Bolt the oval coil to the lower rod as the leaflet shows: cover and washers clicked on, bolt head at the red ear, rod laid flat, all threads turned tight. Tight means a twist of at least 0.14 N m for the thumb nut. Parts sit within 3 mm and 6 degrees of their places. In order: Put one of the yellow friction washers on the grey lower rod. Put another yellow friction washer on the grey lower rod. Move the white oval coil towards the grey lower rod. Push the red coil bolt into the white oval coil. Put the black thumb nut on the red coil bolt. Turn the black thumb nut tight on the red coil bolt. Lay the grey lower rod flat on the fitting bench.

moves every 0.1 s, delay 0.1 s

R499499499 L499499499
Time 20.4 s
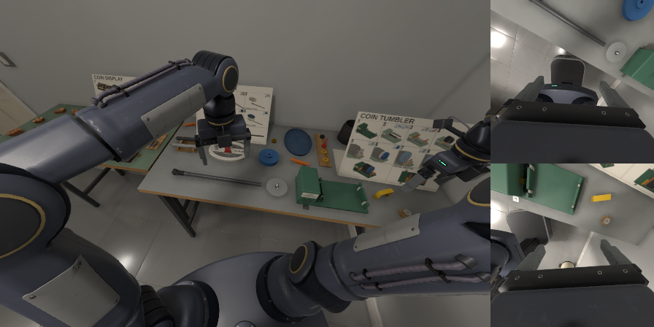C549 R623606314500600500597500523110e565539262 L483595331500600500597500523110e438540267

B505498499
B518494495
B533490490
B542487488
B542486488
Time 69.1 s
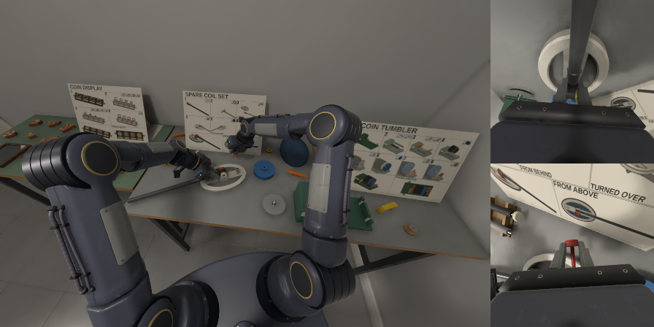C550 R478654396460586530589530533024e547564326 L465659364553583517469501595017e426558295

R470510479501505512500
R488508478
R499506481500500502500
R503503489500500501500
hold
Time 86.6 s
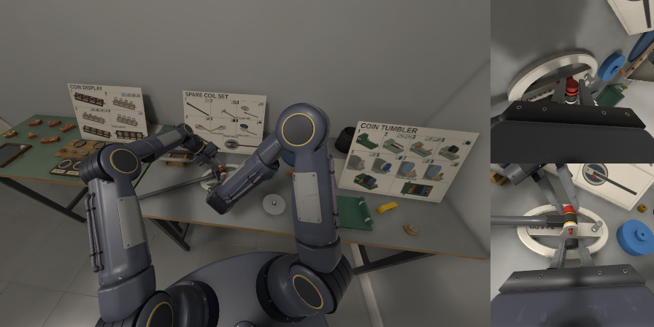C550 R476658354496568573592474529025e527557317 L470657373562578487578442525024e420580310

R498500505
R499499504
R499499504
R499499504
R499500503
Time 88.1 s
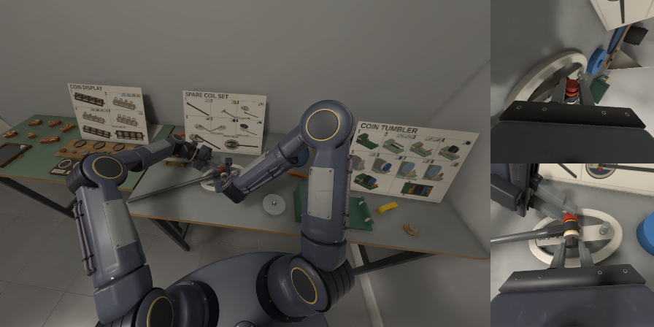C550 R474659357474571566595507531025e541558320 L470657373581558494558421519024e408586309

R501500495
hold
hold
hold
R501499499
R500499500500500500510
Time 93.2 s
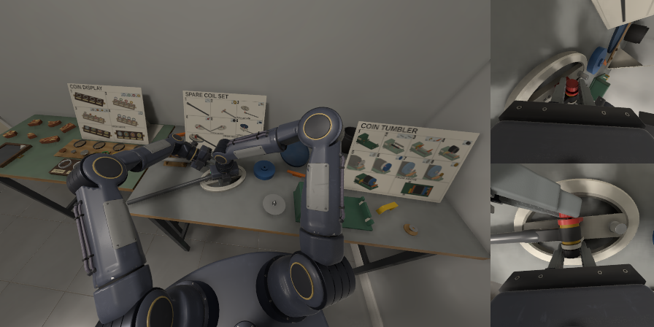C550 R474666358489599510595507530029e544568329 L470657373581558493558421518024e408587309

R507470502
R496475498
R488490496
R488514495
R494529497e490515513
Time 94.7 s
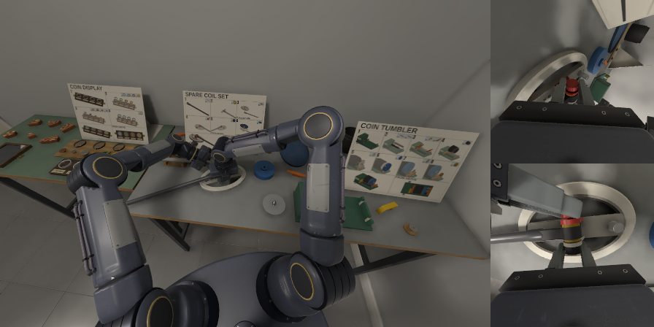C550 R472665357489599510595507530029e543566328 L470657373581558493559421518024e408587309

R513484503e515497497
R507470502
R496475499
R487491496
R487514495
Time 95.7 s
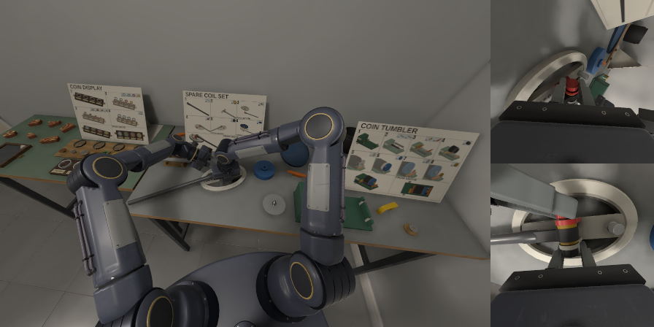C550 R475665358489599510595508530029e544568329 L470657373581558493558421519024e408587309

R496474498
R488491496
R488515496e489511510
R492529497
R496524497
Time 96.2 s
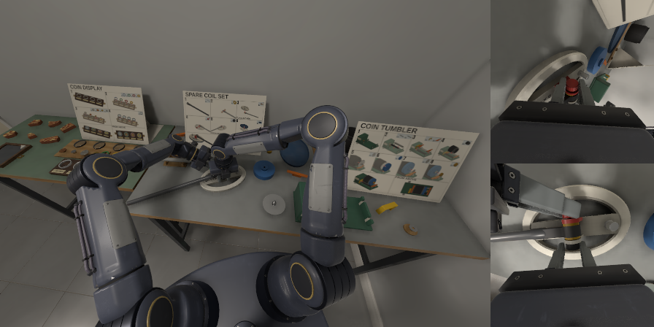C550 R472661358489599511595507530029e544565327 L470657373581558493559421518024e408587309

hold
hold
R499500498
R501500499
R507501501
R513498503
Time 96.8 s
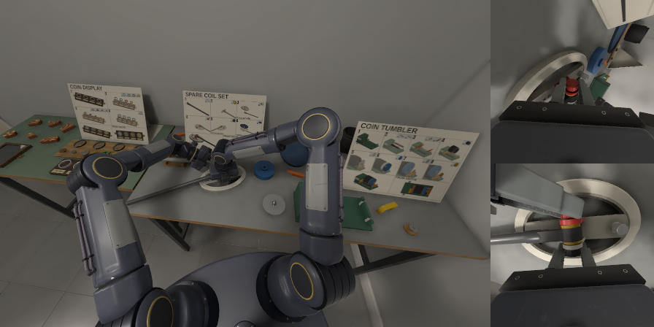C550 R472665358489599511595508530029e543568329 L470657373581558493559421518024e408587309

R513484503
R508470502500500499500
R503476501502500494500
R500490500504500488500
R498499499505500485500
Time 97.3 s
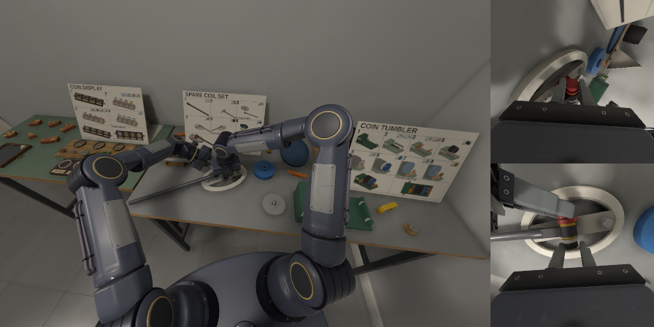C550 R476658359495599512595502530029e545564326 L470657373581558493558421519024e407587309

R498500498505500485500 L499500499
R498500498505500485500
R497500498505500486500e471506502
R497500498503500491500
hold
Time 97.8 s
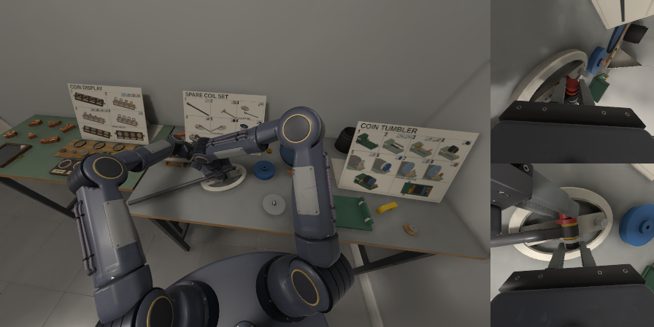C550 R475658358521596520592474529029e530565326 L470657373581558493558421518024e408587309

hold
hold
R500499499500500501471
hold
hold
hold
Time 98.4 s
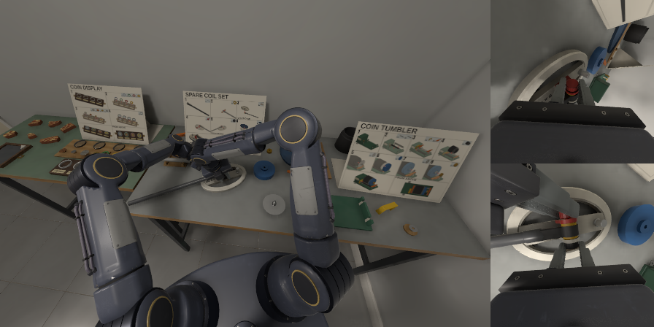C550 R475658358522595521592473529026e528565326 L470657373581558493558421518024e408587309

hold
hold
R499500499499499504500
R499500499497499511500
R499500499495500516500
R499500498494500517500
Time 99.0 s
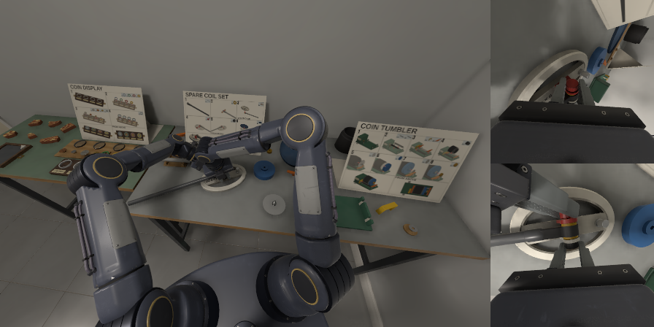C550 R475658358512598518594483530025e532565326 L470657373581558493559421518024e408587309

R499500498494500517500
R499500498495500517500
R499500498495500518500
R499500498495500517500
R499500499495500517500
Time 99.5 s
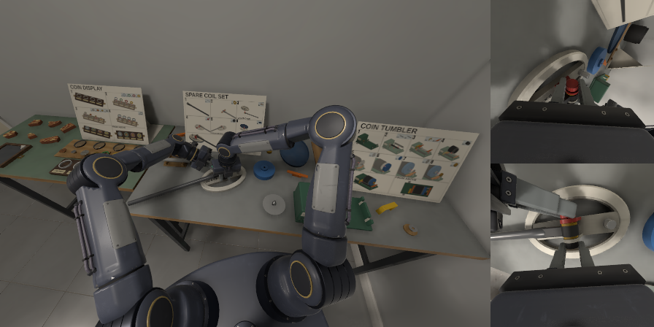C550 R474658358481598508594516530025e548565327 L470658373581558493559421518024e408587309

R499500499494500517500e532517506
R499500499494500517500
R499500499495500516500
R499500498495500516500
R499500498495500517500
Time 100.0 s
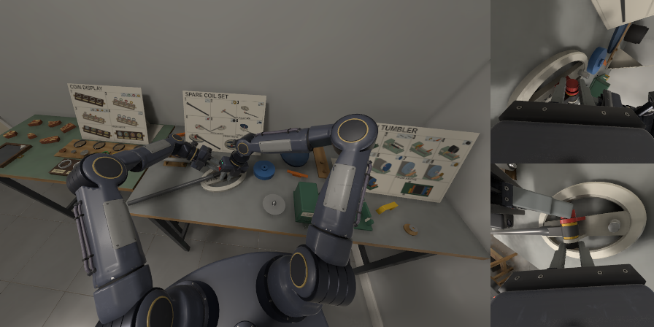C550 R474658358452588499585546526025e565572329 L470657373581558493559421518024e408587309

R499500498495500517500
R500500499495500516500
R500500499496500513500
R500500499
hold
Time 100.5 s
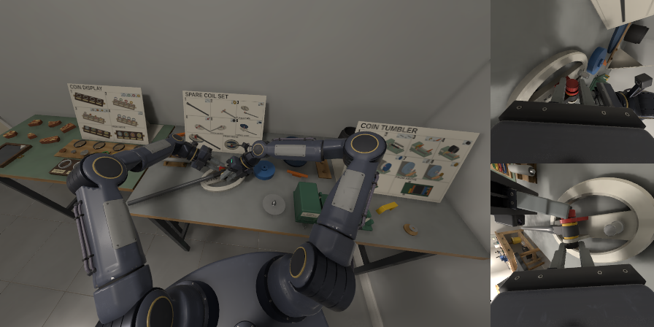C550 R473658358430571492568570521025e580587330 L470657373581558493559421518024e408587309

hold
R499500499501500498500
R500500499501500497510
R500500499501500497507
hold
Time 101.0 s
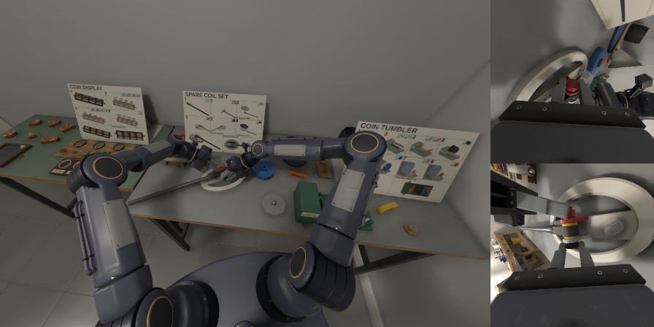C550 R473658358432573493570568522025e580587330 L470657373581558493558421518024e408587309

hold
R500499499500499499500
R499500499502499493500
R499500499505500487500
R500499498506500483500e470470496
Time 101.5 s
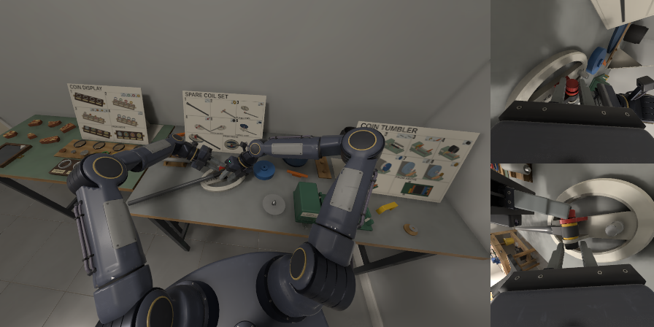C550 R473658358438578494575562524032e577584330 L470657373581558493558421518024e407587309

R501499499505500483500
R501499500505500483500
R502498500506500483500
R502498500506500482500
R501498499505500484500
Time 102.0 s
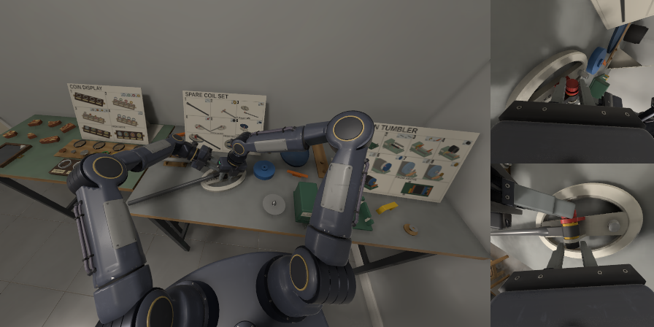C550 R474658358464593502590534529032e561570328 L470657373581558493558421518024e408587309

R500498499504500490500
R501499500502500496500
hold
hold
R500500498502500494500
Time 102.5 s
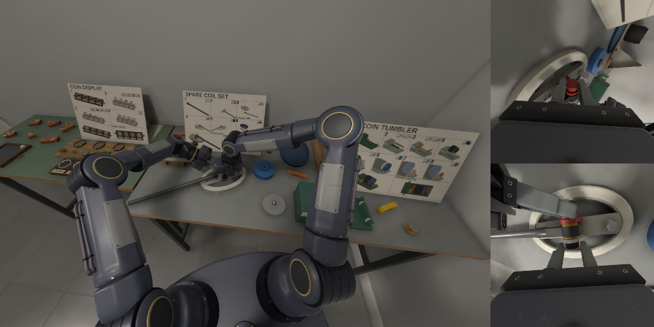C550 R474657358477597507593520530032e552566326 L470657373581558493558421518024e408587309

R500501498504500488500
R500500499505500485500
R501500500505500484500
R501500499505500484500
R501499499505500484500
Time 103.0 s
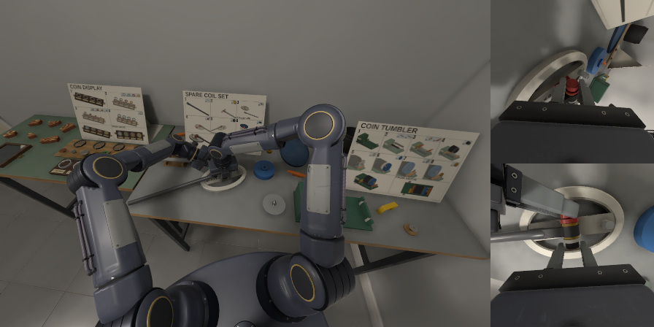C550 R474658358499599514595496531032e542564326 L470657373581558493558421518024e408587309

R501499500505500485500
R501499500505500486500e474505501
R500499499504500491500
hold
hold
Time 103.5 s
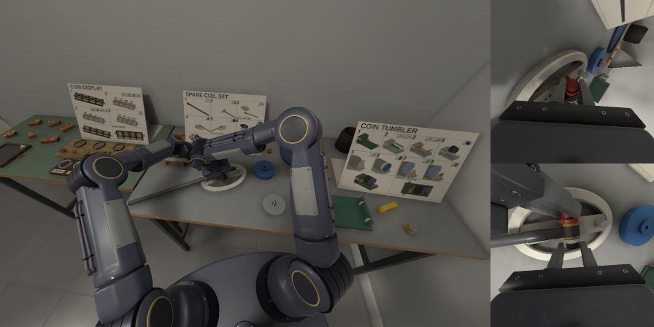C550 R475658358521595521592473529032e528565325 L470657373581558493558421518024e408587309

R501499499500500500500
R500499499500500500468
hold
hold
hold
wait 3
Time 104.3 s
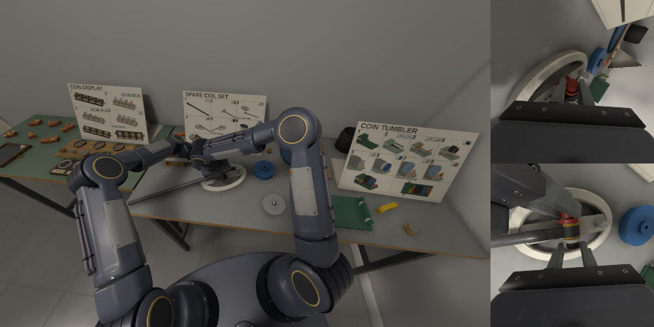C550 R475658358521595521592473529028e528565325 L470657373581558493558421518024e408587309

hold
R500500499499500504500
R500501499496500510500
R500501498495500515500
R500501498495500517500
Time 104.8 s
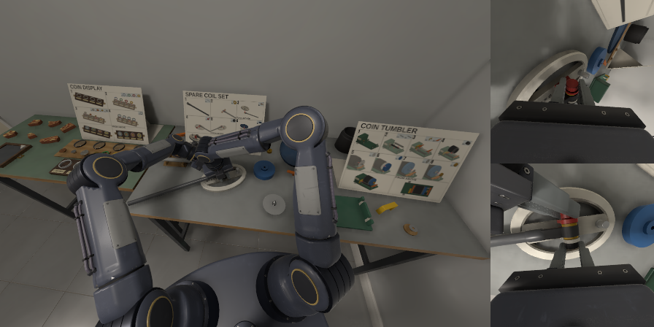C550 R474658358512598518594483530025e532564325 L470657373581558493559421518024e408587309

R500500498494500517500
R500500498494500517500
R499500498494500517500
R499500498495500517500
R499500498495500517500e532513506
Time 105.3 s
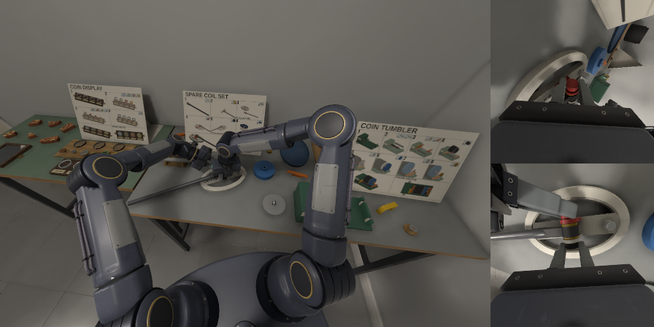C550 R474658358481598508594516530025e548564326 L470657373581558493559421518024e408587309

R499500498494500517500
R499500498494500517500
R500500498495500517500
R499500498495500517500
R499500498494500517500
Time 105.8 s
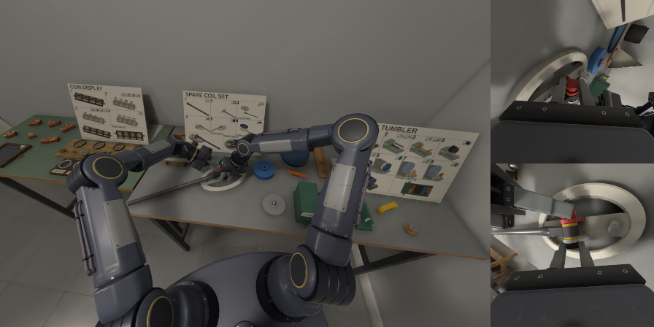C550 R474658358452588499584547527025e565572328 L470657373581558493558421518024e408587309

R499500498494500517500
R499500498495500516500
R500500499496499512500
R500500499498499506500
hold
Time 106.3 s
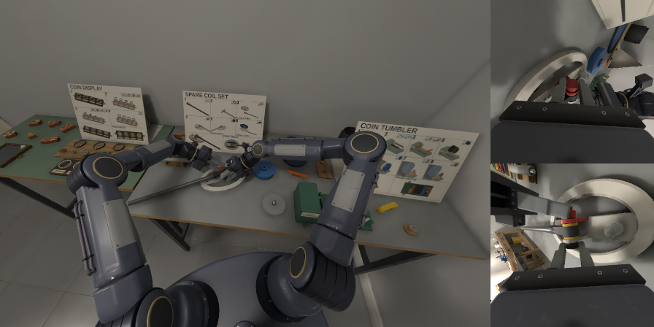C550 R473658358430571492568570521025e580587330 L470657373581558493558421518024e408587309

R499501498500500500500
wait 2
R500501498501500498500
R500500498501500496510
R500500498501500497507
hold
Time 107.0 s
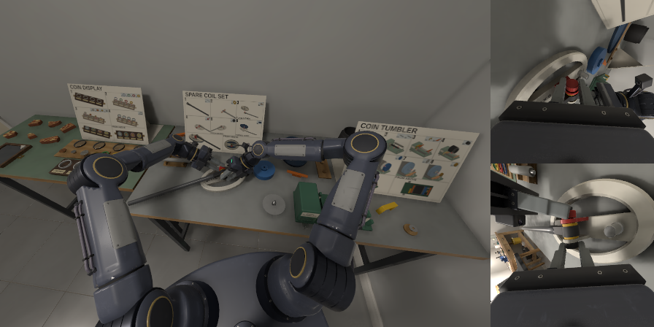C550 R473658358431572493570568522025e579586330 L470657373581558493558421518024e408587309

hold
R500500500500499498500
R500500499502499493500
R499500499504500487500
R500499499506500483500
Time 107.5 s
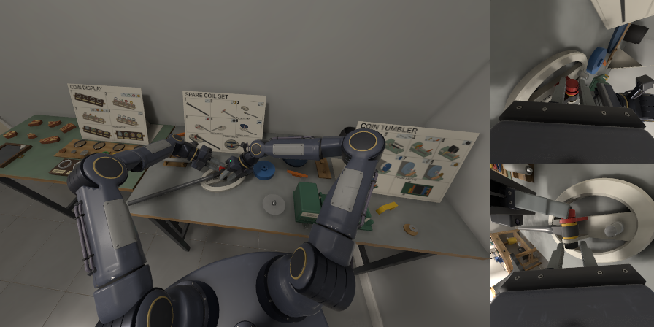C550 R473658358435576493573564523032e577584330 L470657373581558493558421518024e407587309

R501499500506500482500
R501499499506500482500
R501499499506500483500e469482496
R502498500506500483500
R503498500505500484500
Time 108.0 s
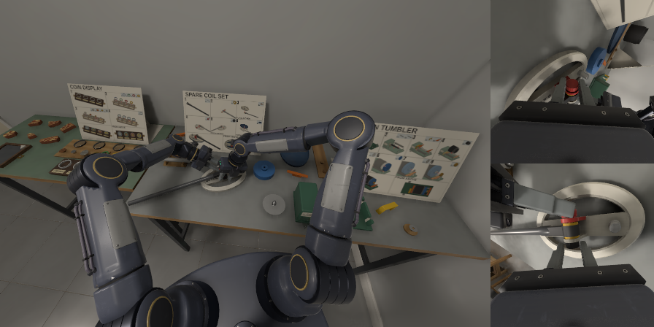C550 R473658358462592502589536528032e560569327 L470657373581558493558421518024e408587309

R501498499503500490500
hold
hold
R500500499502500493500
R500500499504500487500
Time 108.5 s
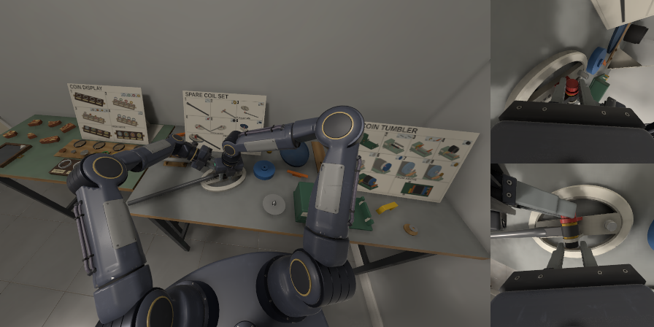C550 R474658358476597506593521530032e552565326 L470657373581558493558421518024e408587309

R500500499505500485500
R501500500506500485500
R501500499506500484500
R501499499505500484500
R501499499505500484500
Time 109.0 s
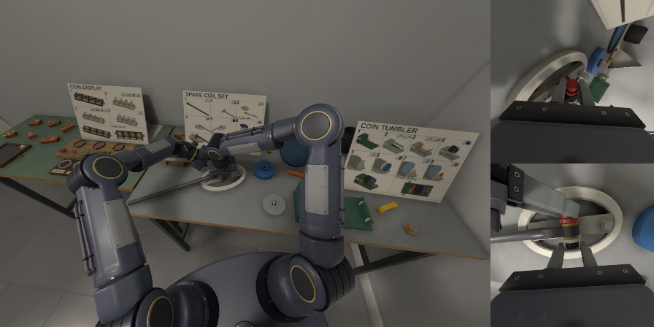C550 R474658358502599515595494530032e538563325 L470657373581558493558421518024e408587309

R501499500505500486500
R500499499503500491500
hold
hold
hold
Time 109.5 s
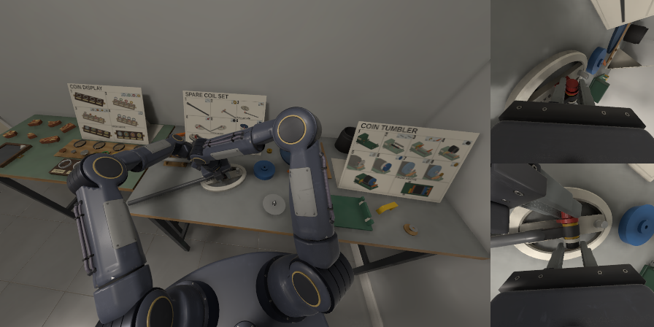C550 R475658358521595521592473529032e527564324 L470657373581558493558421518024e408587309

R501500499500500500468
hold
hold
R500499499
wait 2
R500500499499500504500
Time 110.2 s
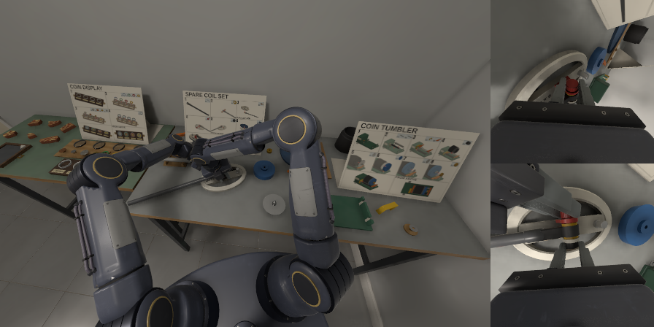C550 R475658358522595521592473529025e527564324 L470657373581558493558421518024e408587309

R500500499497500511500
R500500499495500515500e530501505
R500500499495500516500
R500500499495500517500
R500500499495500517500
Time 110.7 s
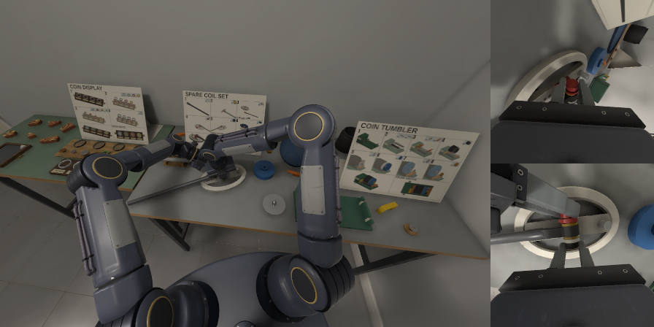C550 R474658358503599515595492530025e538563325 L470657373581558493558421518024e408587309

R500500499495500517500
R499500499494500517500
R499500499495500516500
R500500499495500516500
R500500498495500517500
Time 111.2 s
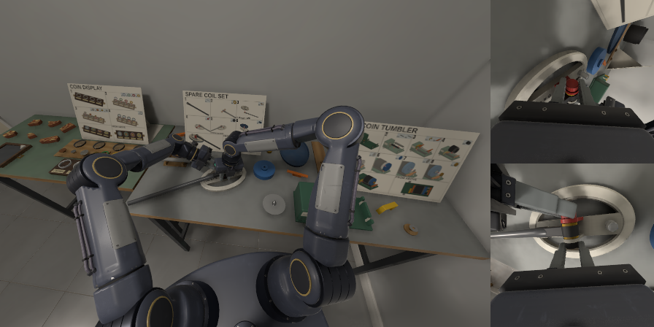C550 R474658358472596505592525529025e554566326 L470657373581558493558421518024e408587309

R500500498495500517500
R499500498494500517500e533526509
R499500499494500516500
R499500499495500516500
R500500498495500517500
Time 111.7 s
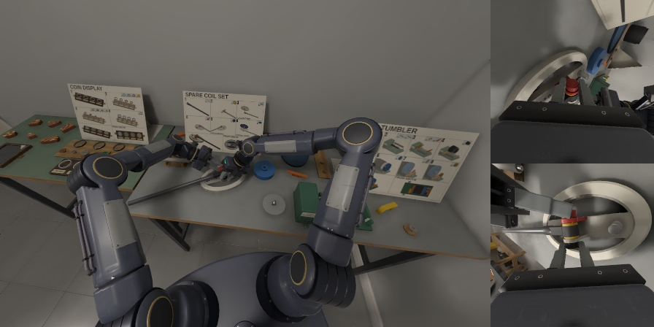C550 R473658358444583496580555525025e571577329 L470657373581558493558421518024e408587309

R500500498496500513500
hold
R500501499499500501500
hold
hold
